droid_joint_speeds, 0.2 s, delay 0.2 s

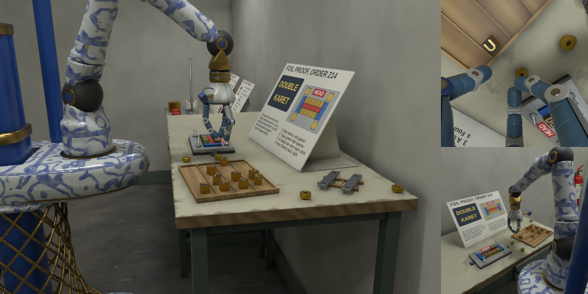R joints 34 17 29 115 -11 52 -112, 442 -62 89, -3 0 -100, -38 92 1, 21, tips 0 -39 147, 8 4 147, -7 4 147. Torso joints 507. Base. Camera 291 -1189 359, 13 96 -26, 99 -14 -2

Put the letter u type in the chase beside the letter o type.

[0.00, 0.15, -0.11, 0.04, -0.07, -0.19, 0.18, 0.85, 0.000, 0.000, 0.000, 0.000, 0.000, 0.000, 0.000, 0.000, 0.000, 0.000, 0.000, 0.000, 0.00]
